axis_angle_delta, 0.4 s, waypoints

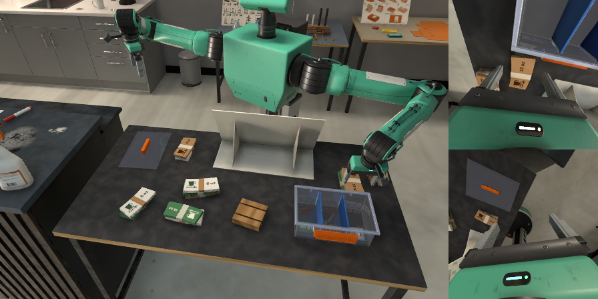R 423 -416 325, 0 -1 -100, -39 -92 1, 110. L 238 551 95, -19 -13 -97, 54 -84 1, 87. Base. Camera 1127 690 893, -58 -51 -64, -64 77 -2

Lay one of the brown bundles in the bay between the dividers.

right position: 0.0 0.0 0.0
left position: -0.2 0.1 -5.5; rotation: -0.43 0.87 -0.21 0.3
base: 0.0 0.0 0.0
